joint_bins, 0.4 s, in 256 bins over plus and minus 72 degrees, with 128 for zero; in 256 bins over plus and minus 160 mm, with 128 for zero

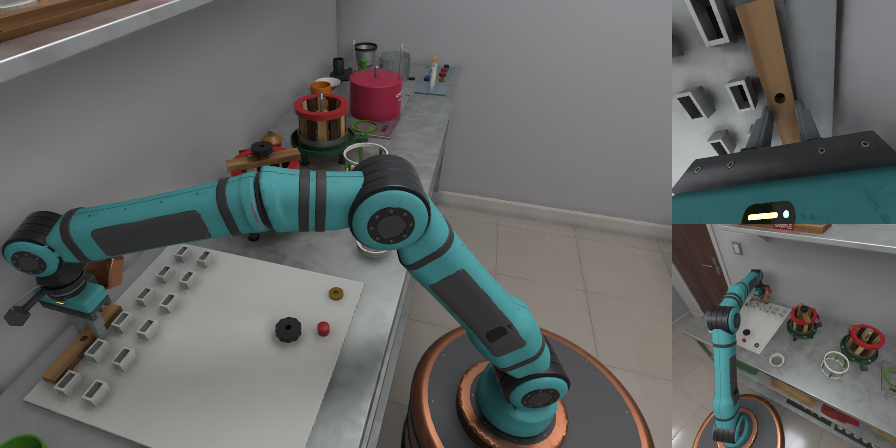R joints 12 31 69 -1 77 108, 946 -198 845, 4 -2 -100, 86 -51 5, 30. Base. Camera 600 414 1499, -18 -76 -62, -97 25 -2

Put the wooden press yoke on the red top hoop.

129 127 125 128 132 127 0 128 128 128
